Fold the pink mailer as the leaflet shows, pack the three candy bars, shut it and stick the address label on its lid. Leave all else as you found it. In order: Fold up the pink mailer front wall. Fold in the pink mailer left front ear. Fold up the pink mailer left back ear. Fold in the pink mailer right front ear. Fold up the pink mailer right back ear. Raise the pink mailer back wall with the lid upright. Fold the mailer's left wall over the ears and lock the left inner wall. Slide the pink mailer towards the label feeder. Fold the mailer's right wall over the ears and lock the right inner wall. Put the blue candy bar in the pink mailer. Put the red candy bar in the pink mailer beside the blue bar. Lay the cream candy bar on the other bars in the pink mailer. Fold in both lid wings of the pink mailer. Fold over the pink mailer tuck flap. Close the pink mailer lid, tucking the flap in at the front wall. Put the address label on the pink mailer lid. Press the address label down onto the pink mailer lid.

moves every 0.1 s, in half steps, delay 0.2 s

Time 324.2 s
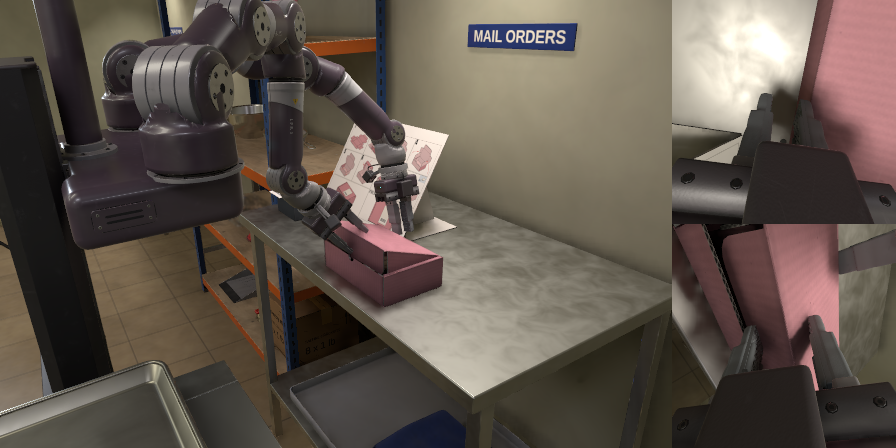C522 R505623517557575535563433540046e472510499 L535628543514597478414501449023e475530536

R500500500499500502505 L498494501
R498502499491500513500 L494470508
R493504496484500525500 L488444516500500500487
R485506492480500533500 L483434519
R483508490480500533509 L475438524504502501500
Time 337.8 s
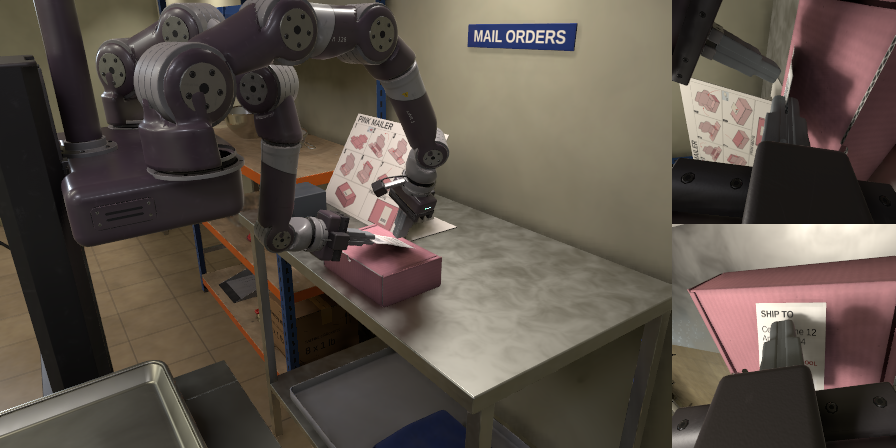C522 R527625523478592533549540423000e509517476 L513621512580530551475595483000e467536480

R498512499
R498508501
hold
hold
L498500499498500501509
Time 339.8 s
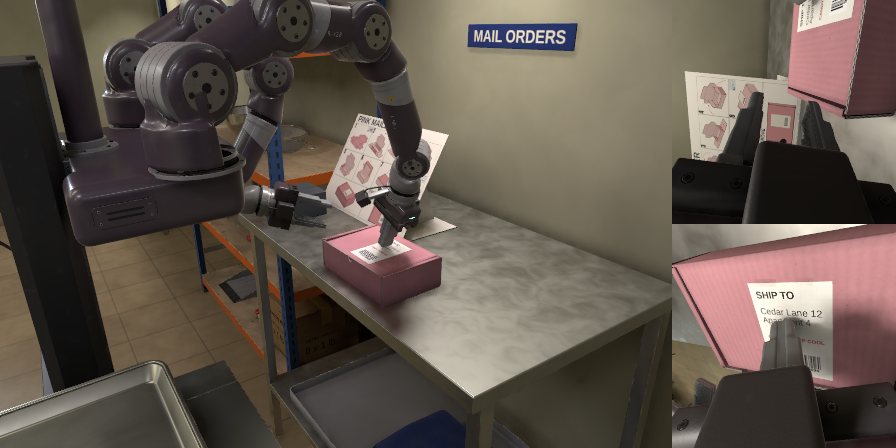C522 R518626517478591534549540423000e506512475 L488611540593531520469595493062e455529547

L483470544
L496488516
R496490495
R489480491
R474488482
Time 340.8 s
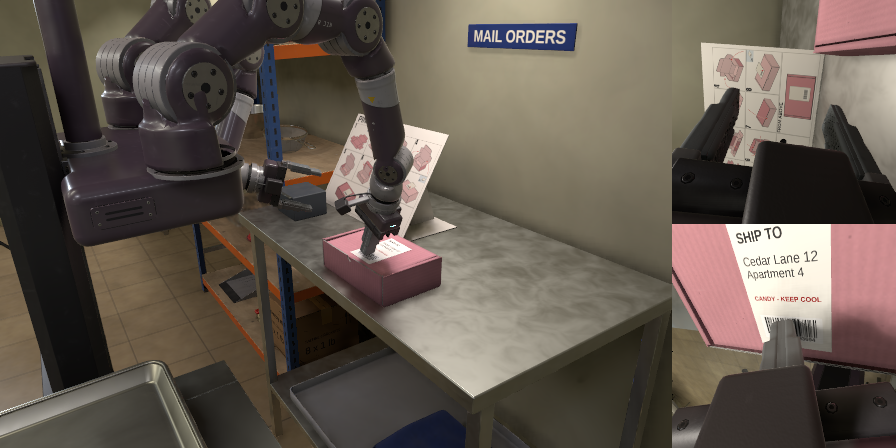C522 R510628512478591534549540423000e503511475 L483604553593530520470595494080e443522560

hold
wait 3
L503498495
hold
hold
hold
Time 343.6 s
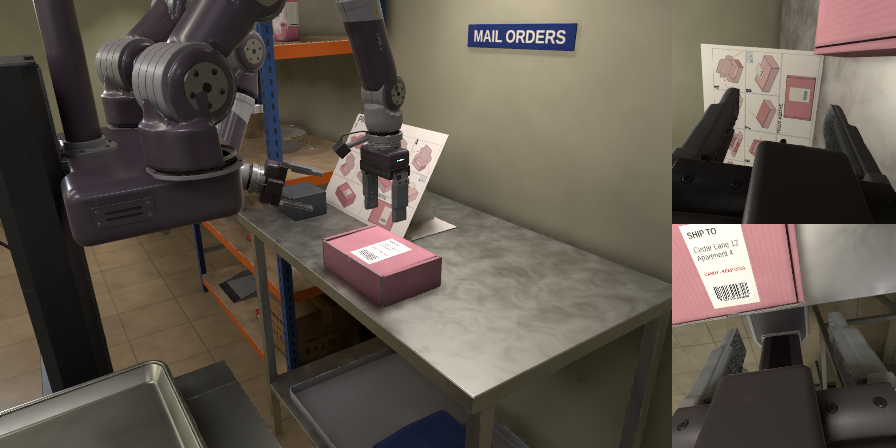C522 R519599494500600499554500416080e495480471 L483604552593531520470595494080e444522559

hold
hold
hold
hold
hold
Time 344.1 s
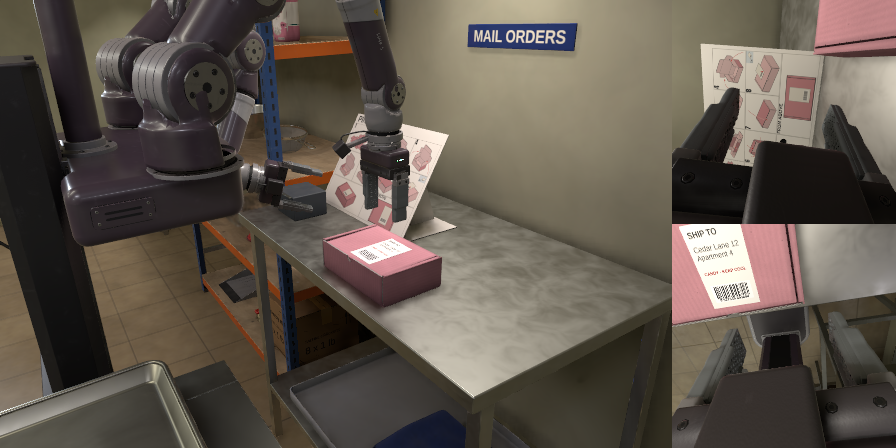C522 R519599494500600499554500416080e495480471 L483604552593531520470595494080e444522559

done
